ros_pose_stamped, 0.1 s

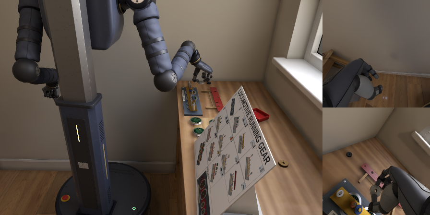R 318 -490 839, -1 4 -100, 36 -93 -4, 16, tips 17 21 107, 18 60 108, 7 45 63, -10 42 56, -22 42 51. L 204 317 706, 0 0 -100, -70 -72 0, 10, tips 15 -29 124, 15 -64 126, 6 -44 74, -10 -40 66, -22 -39 59. Base. Camera -1017 -492 1418, 86 14 -49, 17 -99 1
right_pose: {position: {x: 0.3177, y: -0.4902, z: 0.8385}, orientation: {x: -0.983, y: -0.182, z: 0.002, w: 0.022}}
right_gripper: {position: 0.0164}
right_thumb: {thumb_x: 0.0165, thumb_y: 0.0213, thumb_z: 0.1070}
right_index: {index_x: 0.0182, index_y: 0.0602, index_z: 0.1082}
right_middle: {middle_x: 0.0067, middle_y: 0.0454, middle_z: 0.0627}
right_ring: {ring_x: -0.0100, ring_y: 0.0423, ring_z: 0.0561}
right_little: {little_x: -0.0219, little_y: 0.0418, little_z: 0.0506}
left_pose: {position: {x: 0.2037, y: 0.3169, z: 0.7064}, orientation: {x: 0.926, y: -0.377, z: 0.000, w: 0.002}}
left_gripper: {position: 0.0100}
left_thumb: {thumb_x: 0.0148, thumb_y: -0.0290, thumb_z: 0.1241}
left_index: {index_x: 0.0150, index_y: -0.0642, index_z: 0.1256}
left_middle: {middle_x: 0.0060, middle_y: -0.0437, middle_z: 0.0745}
left_ring: {ring_x: -0.0100, ring_y: -0.0403, ring_z: 0.0660}
left_little: {little_x: -0.0216, little_y: -0.0388, little_z: 0.0595}
base: {forward: 0.0000, left: 0.0000, turn_left: 0.000}

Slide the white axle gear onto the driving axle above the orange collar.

right_pose: {position: {x: 0.3258, y: -0.4499, z: 0.8364}, orientation: {x: -0.980, y: -0.199, z: 0.003, w: 0.027}}
right_gripper: {position: 0.0009}
right_thumb: {thumb_x: 0.0159, thumb_y: 0.0234, thumb_z: 0.1057}
right_index: {index_x: 0.0191, index_y: 0.0548, index_z: 0.1057}
right_middle: {middle_x: 0.0067, middle_y: 0.0454, middle_z: 0.0626}
right_ring: {ring_x: -0.0105, ring_y: 0.0418, ring_z: 0.0568}
right_little: {little_x: -0.0215, little_y: 0.0419, little_z: 0.0505}
left_pose: {position: {x: 0.2036, y: 0.3170, z: 0.7066}, orientation: {x: 0.926, y: -0.377, z: 0.000, w: 0.002}}
left_thumb: {thumb_x: 0.0148, thumb_y: -0.0285, thumb_z: 0.1242}
left_index: {index_x: 0.0152, index_y: -0.0639, index_z: 0.1247}
left_middle: {middle_x: 0.0059, middle_y: -0.0437, middle_z: 0.0737}
left_ring: {ring_x: -0.0100, ring_y: -0.0403, ring_z: 0.0661}
left_little: {little_x: -0.0213, little_y: -0.0391, little_z: 0.0590}
